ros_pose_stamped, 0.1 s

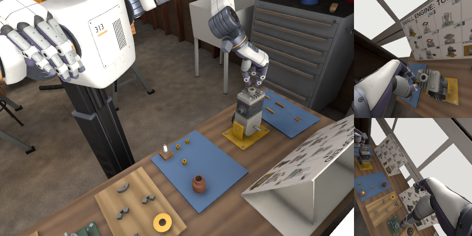R 292 -344 495, 0 0 -100, 100 0 0, 96, tips 15 -12 123, 21 106 124, 4 106 125, -13 107 122, -28 104 102. L 584 105 216, -1 1 -100, -99 -16 0, 0, tips 14 -36 124, 17 -58 125, 6 -43 67, -10 -40 59, -21 -39 54. Base. Camera 659 -577 668, -37 65 -67, 91 41 -10
right_pose: {position: {x: 0.2919, y: -0.3441, z: 0.4946}, orientation: {x: 0.707, y: 0.707, z: 0.001, w: 0.001}}
right_gripper: {position: 0.0960}
right_thumb: {thumb_x: 0.0149, thumb_y: -0.0120, thumb_z: 0.1231}
right_index: {index_x: 0.0211, index_y: 0.1056, index_z: 0.1242}
right_middle: {middle_x: 0.0039, middle_y: 0.1063, middle_z: 0.1253}
right_ring: {ring_x: -0.0125, ring_y: 0.1067, ring_z: 0.1216}
right_little: {little_x: -0.0281, little_y: 0.1044, little_z: 0.1022}
left_pose: {position: {x: 0.5838, y: 0.1050, z: 0.2162}, orientation: {x: -0.761, y: 0.649, z: 0.005, w: 0.002}}
left_gripper: {position: 0.0002}
left_thumb: {thumb_x: 0.0142, thumb_y: -0.0355, thumb_z: 0.1237}
left_index: {index_x: 0.0167, index_y: -0.0580, index_z: 0.1255}
left_middle: {middle_x: 0.0065, middle_y: -0.0435, middle_z: 0.0670}
left_ring: {ring_x: -0.0095, ring_y: -0.0396, ring_z: 0.0591}
left_little: {little_x: -0.0210, little_y: -0.0392, little_z: 0.0537}
base: {forward: 0.0000, left: 0.0000, turn_left: 0.000}

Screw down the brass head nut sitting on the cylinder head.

right_pose: {position: {x: 0.2923, y: -0.3443, z: 0.4945}, orientation: {x: 0.707, y: 0.707, z: 0.000, w: 0.001}}
left_pose: {position: {x: 0.5847, y: 0.1054, z: 0.2162}, orientation: {x: -0.673, y: 0.740, z: 0.001, w: 0.001}}
left_gripper: {position: 0.0000}
left_thumb: {thumb_x: 0.0189, thumb_y: -0.0616, thumb_z: 0.1119}
left_index: {index_x: 0.0207, index_y: -0.0319, index_z: 0.1124}
left_middle: {middle_x: 0.0065, middle_y: -0.0435, middle_z: 0.0647}
left_ring: {ring_x: -0.0097, ring_y: -0.0398, ring_z: 0.0585}
left_little: {little_x: -0.0209, little_y: -0.0402, little_z: 0.0523}
